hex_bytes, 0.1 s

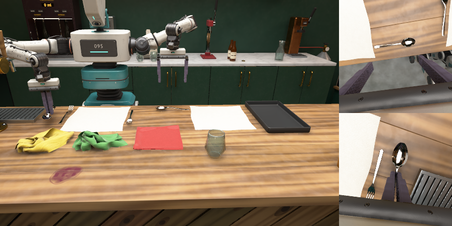R -594 500 1139, 0 100 0, -98 0 -20, 6. L 18 380 1306, 0 100 0, -100 0 -3, 128. Base. Camera 1463, 0 40 91, 100 -1 0

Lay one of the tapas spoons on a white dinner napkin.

7FF7CA7C4801803771FEF800800800800800800000800800800
